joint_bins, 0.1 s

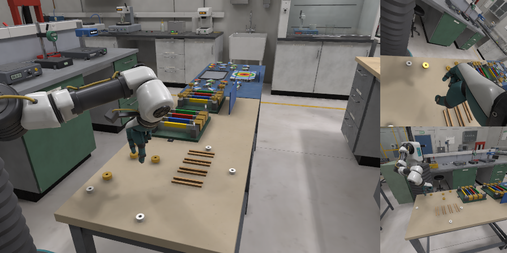R joints 23 53 67 86 -100 -85, 392 -505 976, -3 2 -100, 28 96 1, 27, tips 15 18 125, 15 76 126, 6 43 74, -10 40 66, -21 39 60. Torso joints 459. Base. Camera 1 -1072 1381, 67 61 -43, 67 -74 -1

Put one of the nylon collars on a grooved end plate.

128 128 128 128 128 128 73 128 128 128 128 128 128 128 128 128 128 128 128 128 128 128 128 125 131 124
